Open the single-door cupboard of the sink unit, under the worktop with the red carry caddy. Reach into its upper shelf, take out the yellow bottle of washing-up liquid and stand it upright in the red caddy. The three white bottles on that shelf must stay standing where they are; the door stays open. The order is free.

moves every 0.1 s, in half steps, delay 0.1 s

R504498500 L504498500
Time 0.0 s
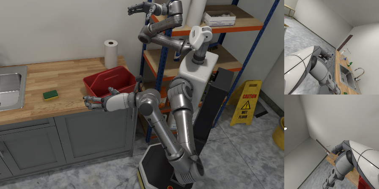C543 R506618537439517423421494561104t509490633i525612635m507613635r489613631e525682603 L467660419435532569572499569104t509510633i525388635m506387635r489387631e567701358

L503508508500504500500t500497501i500502501m500501500r500501500
L501526521497508499500t500493502i500504501m500502500r500504500
L497550537495514498500t500497500i500503500m500503500
L495570549493520498500t500495501i500501500r500505500
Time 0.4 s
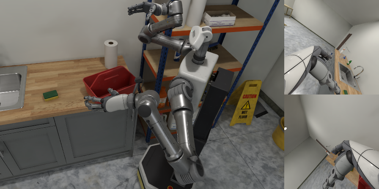C543 R506618537439517423421494561104t509490633i525612635m507613635r489613631e525682603 L467664421437533571575499567099t509506634i525393636m506389635r489389631e567703358

L495584555492524496500t500487502i500504501m500505501
L497590561492526496500t500500499i500495498m500503500
L500594562492526496500t500501499i500495498m500504500r500503500e502532510
L502594563492526496500i500495498m500504500r500503500e503528508
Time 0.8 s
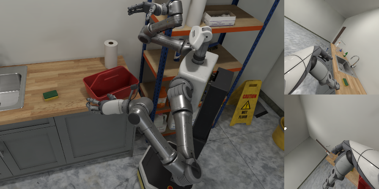C543 R506618537439517423421494561104t509490633i525612635m507613635r489613631e525681603 L466682433451538578585501553088t510499635i524397637m506393636r489393631e567710360

L507596564494524496500t500498499i501500498m500505500r500505500e499528509
L508596563494522496500i501503498m500504500e495532510
L510596562494522496500t501497500m500504500r500505500e495526508
L514594561493522498500t500496501i500497500m500502500
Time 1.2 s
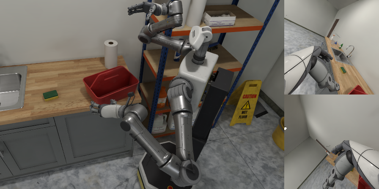C543 R506618537439517423421494561104t509490633i525612635m507613635r489613631e525681602 L467702446465543583592500538084t510499634i525399636m506399636r489399631e568716362

L518596560493520498500t501485501i499503501m500505500r500504500
L520594559495518498500t500499500i500502500m500501500r500502500
L522596560495518498500t500500499i500506499m500504500r500504500
L525596561495516498500t499503499i500499499m500501499r500502500
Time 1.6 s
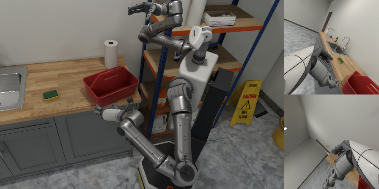C543 R506618537439517423421494561104t509490633i525612635m507613635r489613631e525681602 L470722459478546586597500525074t512492635i525401636m506402636r489403631e567723364

L529596560495516498500t500489499i500502500m500504499r500502500
L530594557496516500500t500500499i500501500m500501500r500502500
L532596557496514500500t500499500i500504500m500504501r500505500
L534594558496514500500t500499500i500504499m500505500r500505500
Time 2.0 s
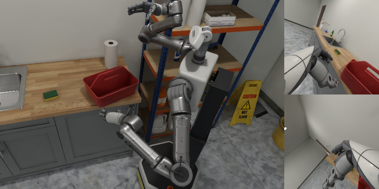C543 R506618537439517423421494561104t509490633i525612635m507613635r489613631e525681602 L475742471487548587599500514069t512490634i525403636m506405635r489406631e566731368

L536594557495512498500t501495501i500504500m500505500r500505500
L535594555496512500500t501495500i500505500m500505500r500504500
L537594554496512500500t501496500i500506500m500505500r500504500
L542594555496512500500t501497500m500504500r500503500
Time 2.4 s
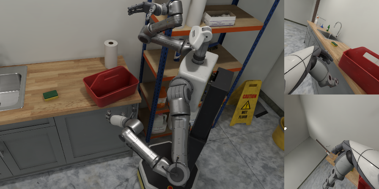C543 R506618537439517423421494561104t509490633i525612635m507613635r489613631e525681602 L482761483495550586600501506059t513486634i525409635m506412635r489412631e566741374

L544594554496510500500t501496500i500505500m500504500r500504500
L545592554497508499500i500505500m500503500
L545592554497508499500t501496500i500505500m500504500r500504500
L547592553497508499500t500499500i500501500m500501500r500503500
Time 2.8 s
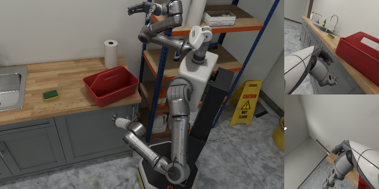C543 R506618537439517423421494561104t509490633i525612635m507613635r489613631e525681602 L491781494501552585600500499049t513481634i525416635m506417635r489416631e568750380

L547590551498508501500t501489498i500506499m500504499r500503500
L550590550498508501500t500499500i500501500m500502500r500501500
L548586548498508501500t500498500i500504500m500504500r500503500
L547582547499506498500t500499500i500501500m501500500r500503500
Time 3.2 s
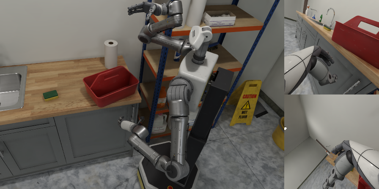C543 R506618537439517423421494561104t509490633i525612635m507613635r489613631e525681602 L501800504505553585600501493040t514476633i525420635m506420635r489419631e569757388

L540568539499506498500t501488498i500506499m500502499
L530550529t500499500i500501500m500502500
L519528516498502501500t500498500i500501500m500501500
L509512507t500490498i499507499m500505499
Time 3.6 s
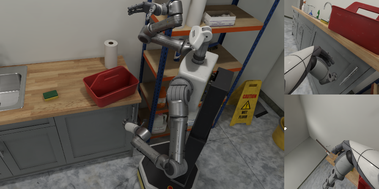C543 R506618537439517423421494561104t509490633i525612635m507613635r489613631e525681602 L508813512508553585600500490032t515471633i525423635m506423635r489422631e569762394

Lt499502501i500499501m500499501
Lt500496500i500502500m500502500
Lt498509502i501497501m500498501
hold
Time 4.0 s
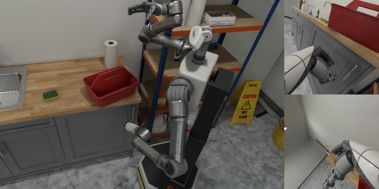C543 R506618537439517423421494561104t509490633i525612635m507613635r489613631e525681602 L508814512508553584599500490028t515469633i524425635m506424635r489422631e569763395

L503498501
Li500499500
L504496500
hold
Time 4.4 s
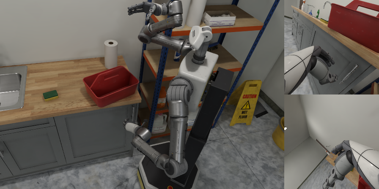C543 R506618537439517423421494561104t509490633i525612635m507613635r489613631e525681602 L508814512508553584599500490035t514475634i525424635m506423635r489422631e570763395

L503498501
hold
L502500506
L505508519
L506516534500498500500e525528544
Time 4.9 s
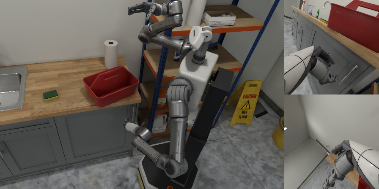C543 R506618537439517423421494561104t509490633i525612635m507613635r489613631e525681602 L508814513508553584599500490036t514475634i525423635m506423635r489422631e570763395

L508520544498496501500e537536559
L509520548498496501500
L510520550498496501500
L509522548497496499500
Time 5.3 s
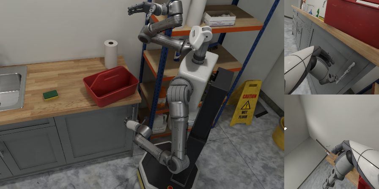C543 R506618538439517423421494561104t509490633i525612635m507613635r489613631e525681602 L510818522507553584600500492036t514475634i525423635m506423635r489422631e575770405

L509522548497496499500e536528570
L509520548498496501500e533524567
L508516544
L505512537498498501500
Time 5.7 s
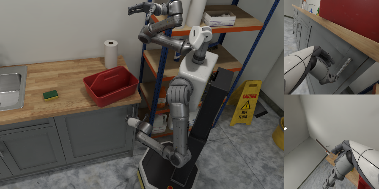C543 R506618538439517423421494561104t509490633i525612635m507613635r489613631e525681602 L511823532505554584600500495036t514475634i525423635m506423635r489422631e581775418

L504508528
L502506523500498500500
L503504520
L504504522
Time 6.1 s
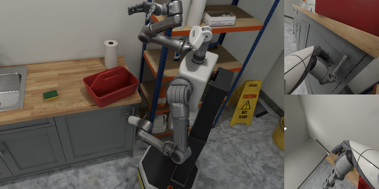C543 R506618538439517423421494561104t509490633i525612635m507613635r489613631e525681602 L511825538504555584600500496036t514475634i525423635m506423635r489422631e583777425

L504504522
L502502523
L501502521
L502504518
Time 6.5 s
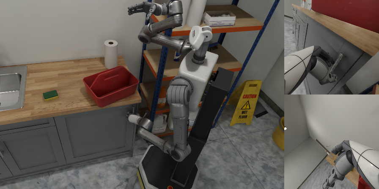C543 R506618538439517423421494561104t509490633i525612635m507613635r489613631e525681602 L512826542504554584600500496036t514475634i525423635m506423635r489422631e584778430

L502502512
hold
hold
Lt501497500i500502500m500502500r500502500
Lt501494500i500505500m500505500r500505500
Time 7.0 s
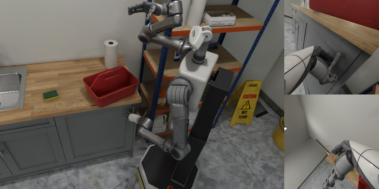C543 R506618538439517423421494561104t509490633i525612635m507613635r489613631e525681602 L512826544504555584600500496036t514475634i525424635m506423635r489422631e584779432

Lt501494500m500505500
Lt501495500i500505500m500505500r500505500
Lt501496500i500505500m500505500r500505500
Lt501496500i500505500m500505500r500505500
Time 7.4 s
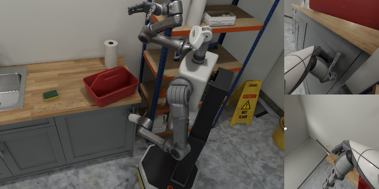C543 R506618538439517423421494561104t509490633i525612635m507613635r489613631e525681602 L512826544504555584600500496023t515468634i525430635m506429635r489428631e584779432

Lt501496500i500505500m500505500r500505500
Lt501496500i500505500m500505500r500505500
Lt501496500i500505500m500505500r500505500
Lt501496500i500505500m500505500r500505500
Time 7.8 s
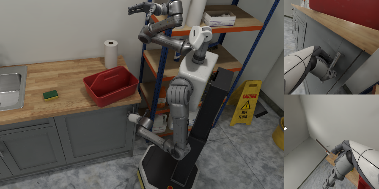C543 R506618538439517423421494561104t509490633i525612635m507613635r489613631e525681602 L512826544504555584600500496011t516463634i525436635m506436635r489435631e584779432

Lt501496500i500505500m500505500r500505500
Lt501496500i500505500m500501500r499500500
Lt501496500i500506500m500500499r500499500
Lt501496500i500504500
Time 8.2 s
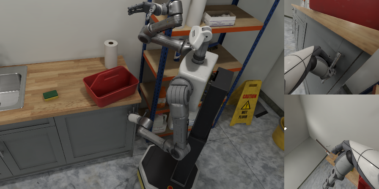C543 R506618538439517423421494561104t509490633i525612635m507613635r489613631e525681602 L511826544504555584600500496002t517458634i525442636m507438636r489438632e584779432

Lt500499499i500501499m500502499r500501500
Lt501486495i498509496m500506498r500503499
Lt503474488i496516493m499510496r500505498
Lt504467483i496518491m499512495r500506497
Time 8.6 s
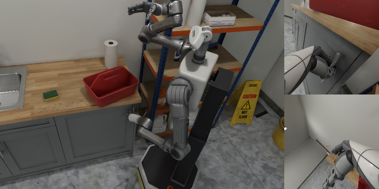C543 R506618538439517423421494561104t509490633i525612635m507613635r489613631e525681602 L512827544504555584600500496000t518456634i525445635m507439635r489438631e584779432

L502498495t504468483
L506498476500498500500t504468483r500505498
L509498456t504468483i498518491m500509495r500504499
L511498443t504468483
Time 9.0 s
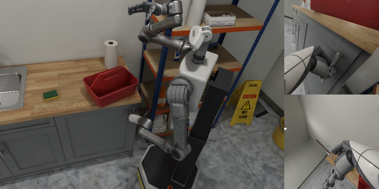C543 R506618538439517423421494561104t509490633i525612635m507613635r489613631e525681602 L512827542503555584600500496000t518454633i522445635m506441635r488438631e584779431

L509498439499496498500t504468483m499510495
L510498434t504469484i496517492r500506498
L508498435500496500500t504469483
R502500499 L508498435t504468483
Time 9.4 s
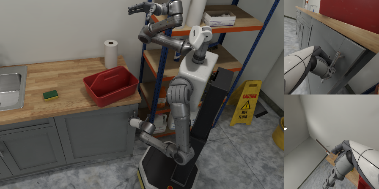C543 R506618538439517423421494561104t509490633i525612635m507613635r489613631e525681602 L514826531501555583600500498000t518454633i524445635m506441636r488438631e587775422

L507498438502496499500t504469484i498519491
L507498431501496497500t504469483
L505498426499496498500t504468483
R504498499 L504498413499496498500t504468483
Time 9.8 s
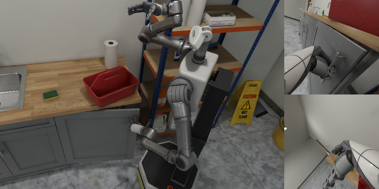C543 R506618538439517423421494561104t509490633i525612635m507613635r489613631e525682602 L516826517499555584600500500000t518454633i523445635m506442635r488438631e587770410

L503500403502494499500t504469484
L499500394502494499500t504469484
L497500394t504469483i497520490m500507496
L493500396499496498500t504469484
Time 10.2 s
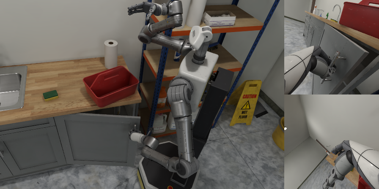C543 R506618537439517423421494561104t509490633i525612635m507613635r489613631e525682602 L515826497496555584600501504000t518453633i524445635m506444634r488438631e584761395

L492500396499494498500t504469484m500508496r501505498
L488498398499494498500t504470484
L486498399499494498500t504470484
L482500400501494497500t503470484
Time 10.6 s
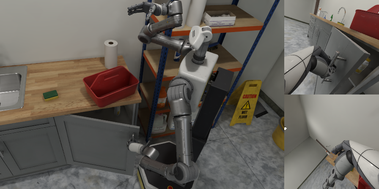C543 R505618537439517423421494561104t509490633i525612635m507613635r489613631e525682602 L512826476494555583600501507000t518452633i524444636m506444634r489436632e577749381

L478500399502494499500t503470484
L477500402500494500500t503470484
L477500410t503471484
L484500427499496498500t503471484i496522489
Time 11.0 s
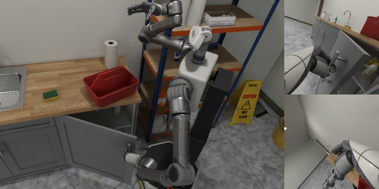C543 R505618537439517423421494561104t509490633i525612635m507613635r489613631e525681602 L506826456490554583599501511000t518451632i524443636m506444635r489435632e569738372

L491500448499496498500t502479490i498516493m500506497r500505498
L500500472t500494498i499505498m500502499r500502499
Lt500501500i498499500m500500499r500501500
Lt500502500i498499500m500500499r500501500
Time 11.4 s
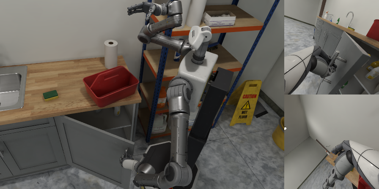C543 R505618537439517423421494561104t509490633i525612635m507613635r489613631e525681602 L503826447489554583599500513000t518451633i526442636m506442635r489433632e564732369

Lm500501499r500501499
Lt500501500i499501499m500501499r500501499
Lt500503500i498499499m499499498r500500499
Lt499508501i499493499m499495499r500497499
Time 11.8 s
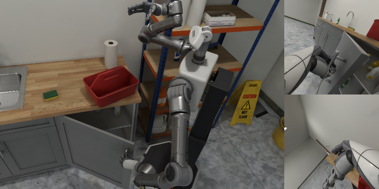C543 R506618537439517423421494561104t509490633i525612635m507613635r489613631e525681602 L503826447489555583599500513000t518453633i525440636m506439636r489430633e564732368

Lt498513501i499488499m500491499r500494498
Lt497515501i500487499m500487499r500491498
L503498503t498513501i501491500m501486499r500491498
Li501496501m501494501r500495500
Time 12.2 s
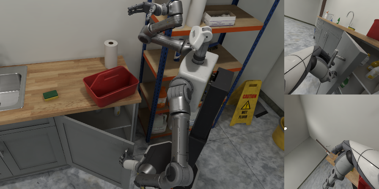C543 R506618537439517423421494561104t509490633i525612635m507613635r489613631e525682602 L504827446489555583599500513024t516467634i524427635m506427634r489421631e564732368

Lt499506501m501500501r500500501
Lt500502500i500501500m500503501r500503501
L503496497r500504500
L502490478m500501500r500504500
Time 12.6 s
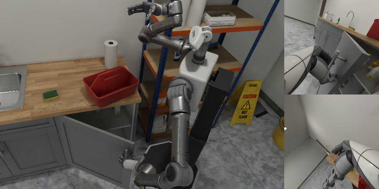C543 R506618537439517423421494561104t509490633i525612635m507613635r489613631e525682602 L504826447489555583599500513033t515474634i525425636m507424635r489420631e564732368

L504482458r500503500
L504476443r500503500
L511474443500498500500
L532476458500490500500r500501500
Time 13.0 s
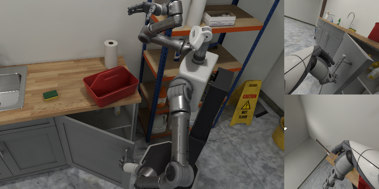C543 R506618537439517423421494561104t509490633i525612635m507613635r489613631e525682602 L504823438489555583599500513032t515474634i524426635m507425635r489424631e563726366

L560482484500482500500
L586488513500474500500
L599492536501470502500
L595492554501472502500
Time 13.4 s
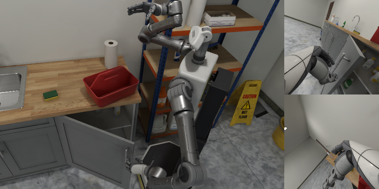C543 R505618537439517423421494561104t509490633i525612635m507613635r489613631e525682603 L516820436478556580596499527032t515474634i524426635m507425635r489425631e577722365

L579492569500478500500
L555492586500486500500
L535492596
L525490597
